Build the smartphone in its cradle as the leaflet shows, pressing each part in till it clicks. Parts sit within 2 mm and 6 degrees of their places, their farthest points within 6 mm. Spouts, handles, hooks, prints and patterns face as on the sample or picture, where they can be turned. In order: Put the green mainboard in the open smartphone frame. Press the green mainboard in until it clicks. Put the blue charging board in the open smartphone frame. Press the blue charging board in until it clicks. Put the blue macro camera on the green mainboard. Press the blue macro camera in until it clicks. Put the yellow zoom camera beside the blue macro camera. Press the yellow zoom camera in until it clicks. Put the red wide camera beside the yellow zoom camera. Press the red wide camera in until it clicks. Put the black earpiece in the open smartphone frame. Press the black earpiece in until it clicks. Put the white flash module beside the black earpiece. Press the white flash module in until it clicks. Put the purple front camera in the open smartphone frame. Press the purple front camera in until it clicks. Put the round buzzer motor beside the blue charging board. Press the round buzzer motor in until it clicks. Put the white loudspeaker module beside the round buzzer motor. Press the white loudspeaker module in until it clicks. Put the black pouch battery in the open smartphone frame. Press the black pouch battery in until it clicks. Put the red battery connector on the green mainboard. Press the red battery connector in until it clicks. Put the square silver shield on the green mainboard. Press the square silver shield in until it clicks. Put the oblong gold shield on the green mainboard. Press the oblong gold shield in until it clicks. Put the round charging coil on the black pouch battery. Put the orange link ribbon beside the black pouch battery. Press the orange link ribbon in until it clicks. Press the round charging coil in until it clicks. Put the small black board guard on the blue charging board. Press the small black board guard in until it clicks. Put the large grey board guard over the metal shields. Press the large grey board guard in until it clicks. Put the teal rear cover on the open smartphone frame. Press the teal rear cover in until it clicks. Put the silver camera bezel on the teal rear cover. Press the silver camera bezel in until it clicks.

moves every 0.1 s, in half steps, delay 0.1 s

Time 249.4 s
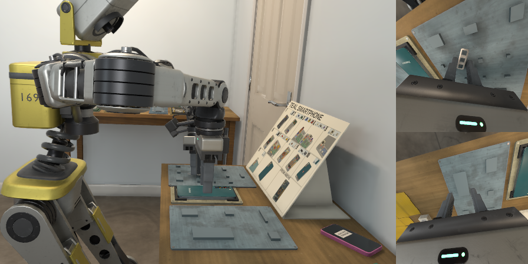C512 R510578446500600500490500599040e475514384 L505605546503597475546521586020e466523614

L500500500500500500497
hold
L500500500500500500497
hold
hold
L500500500500500500496
L500500500500500500508
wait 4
L501490498
L504480493500496502500
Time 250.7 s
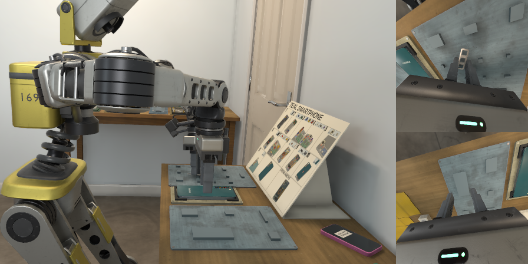C512 R510578446500600500490500599040e475514384 L505605546503597475546521586017e466523614

L516472480505490503500
L528468463507484504500
L540472443510476508500
L550480431514468507500
L555490426516466507500e580486412
